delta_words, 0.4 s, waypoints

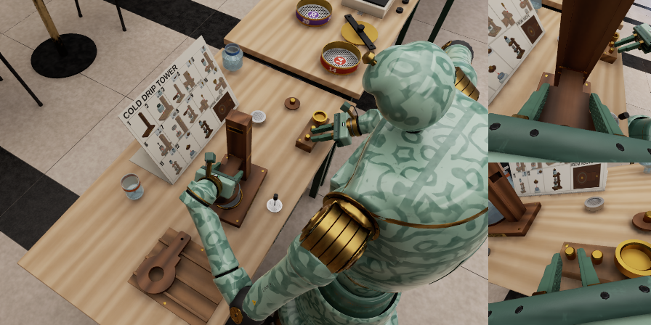R 246 1079 823, -86 50 13, 15 1 99, 25. L -45 996 626, 34 57 75, 91 0 -41, 63. Base. Camera 1144, 0 84 55, 100 0 0

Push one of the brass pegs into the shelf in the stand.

R left 16 down 11 away 3 tipaway 0 L right 15 away 34 tipaway 0 close 14 B500500500
